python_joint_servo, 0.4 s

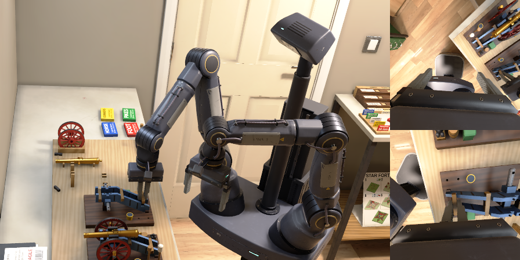R joints 54 -1 37 126 -24 51 -47, 301 -325 79, 0 0 -100, 70 -71 0, 9. L joints -49 31 0 78 -13 87 51, 372 -65 251, 0 0 -100, 0 -100 0, 110. Torso joints 476. Base. Camera 1512 482 1208, -76 -41 -50, -54 83 14
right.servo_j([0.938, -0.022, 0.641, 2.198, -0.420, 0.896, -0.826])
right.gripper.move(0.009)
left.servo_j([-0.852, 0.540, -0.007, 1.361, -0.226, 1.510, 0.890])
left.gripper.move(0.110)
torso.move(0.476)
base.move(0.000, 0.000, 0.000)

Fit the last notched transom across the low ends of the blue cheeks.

right.servo_j([0.943, -0.014, 0.634, 2.205, -0.430, 0.881, -0.826])
right.gripper.move(0.000)
left.servo_j([-0.852, 0.541, -0.007, 1.360, -0.226, 1.510, 0.889])
